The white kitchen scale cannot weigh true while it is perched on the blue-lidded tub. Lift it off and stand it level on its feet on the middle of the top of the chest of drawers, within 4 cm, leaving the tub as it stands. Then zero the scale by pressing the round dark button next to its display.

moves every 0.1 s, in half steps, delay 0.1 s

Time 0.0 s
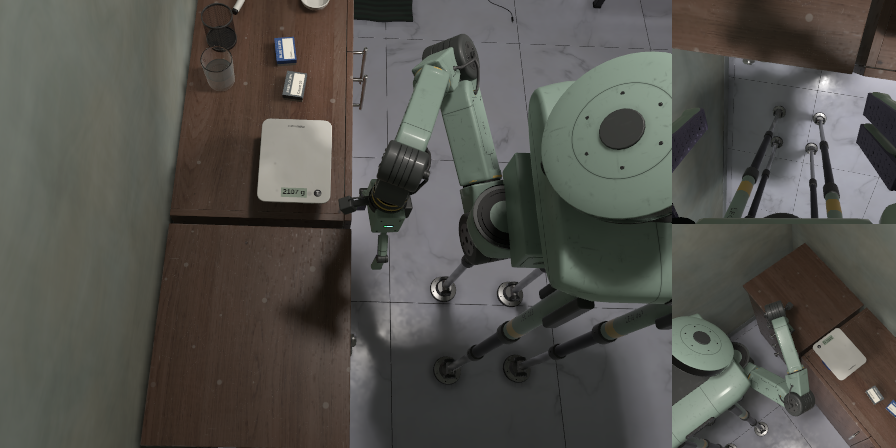C569 R525771348488598486489513599120e565746434

hold
R498500501
R491494505496502498500
R481488514488504496500e510514508
R467480527481504493500e516524514
R452474541473506491500e520532518
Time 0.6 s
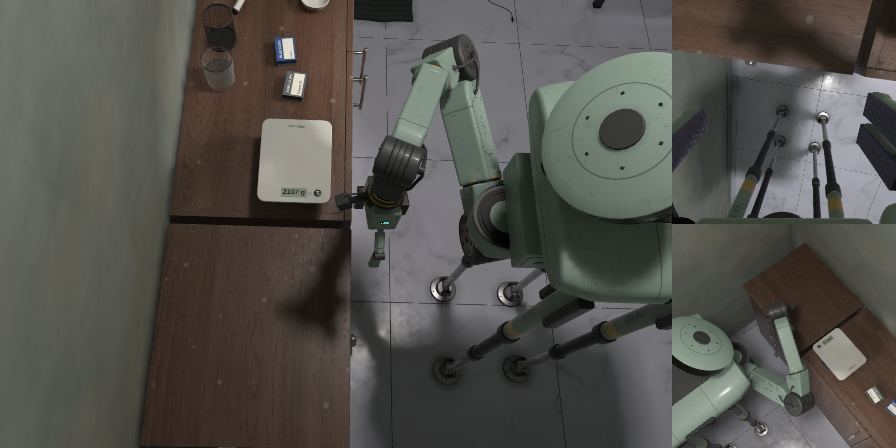C569 R523770350489598482491517598120e566747435

R440472558466510490500e524540520
R430474581461512494500e532548522
R424480605457516496500e537554522
R424492629454518498500e541560522
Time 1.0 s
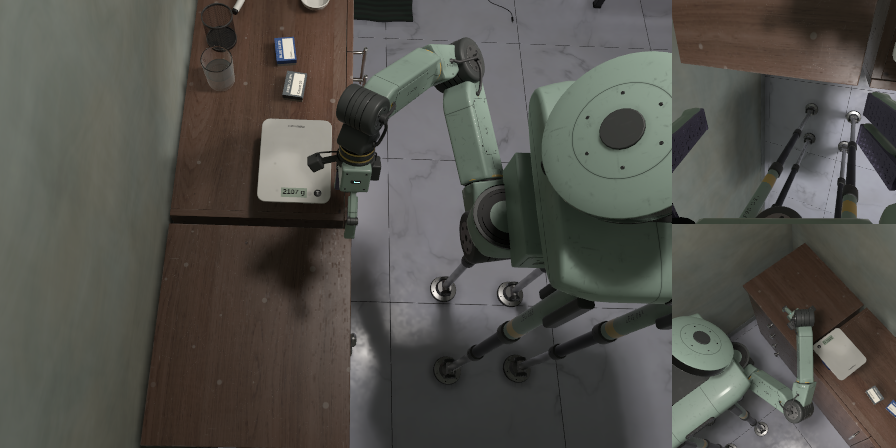C569 R511765362494592460499540592120e571755439

R428506650453522500500e545564519
R437524668454526505500e550566516
R453542679456528508500e552566512
R468560689459532509500e552568508
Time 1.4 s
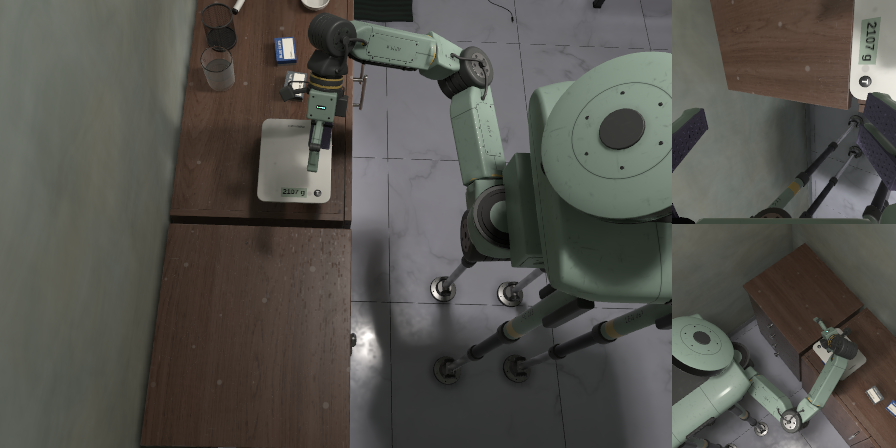C569 R496765392487573433511569572120e580769443

R487574684464534510500e550566505
R503582669470532512500e543558502
R516582648477530512500e539548499
R524580624482528509500e534544498
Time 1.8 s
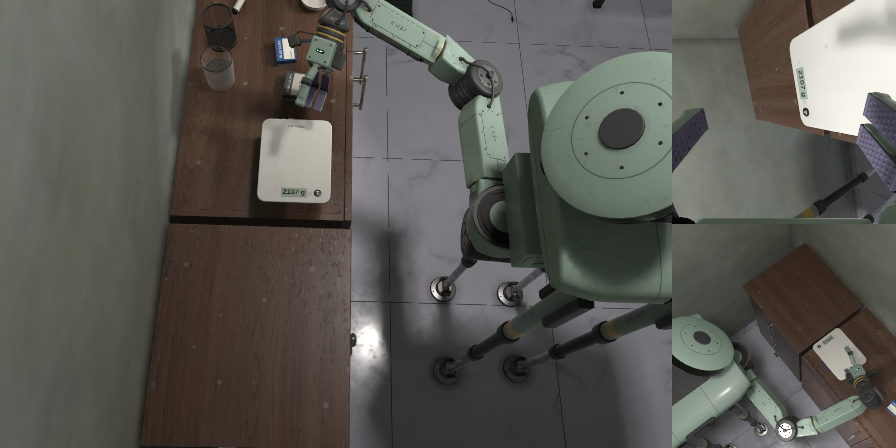C569 R492780430466550420519587546120e589782444

R526568596487522506500e532532495
R523556572491518505500e524522497
R515534543495512503500e517514497
R507516519e506506499
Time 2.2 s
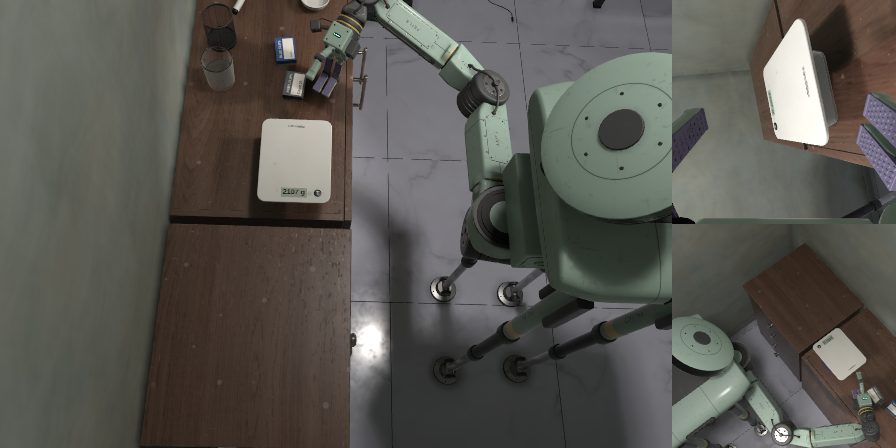C569 R497794452450538422520592532120e595790443

Re502502499
hold
hold
hold
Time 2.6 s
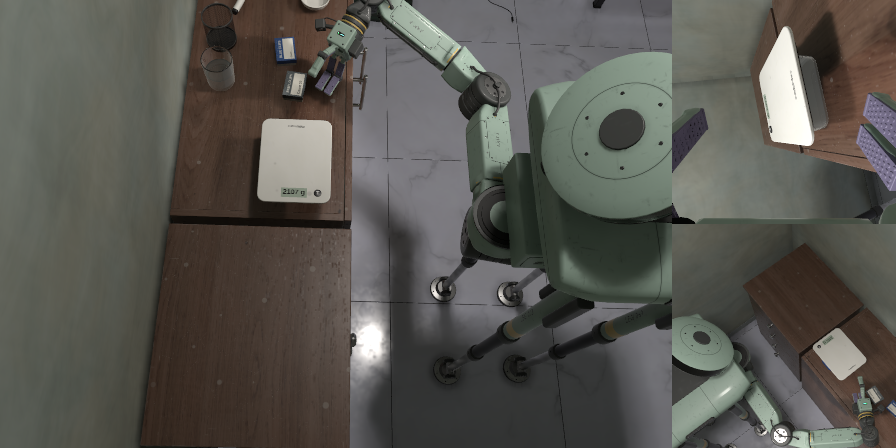C569 R497797454448537423521593531120e596791443

hold
R498512492493500504460
R494524483486500511460
R489540474477500516460
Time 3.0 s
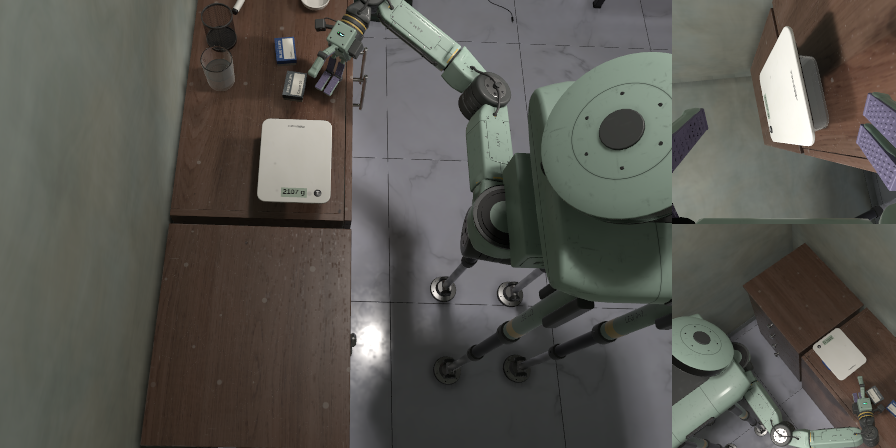C569 R497797454448536423520593529119e596792443

R487546468474500518460
R484550463469500519460
R484548463472502520460
R481536462479502515460
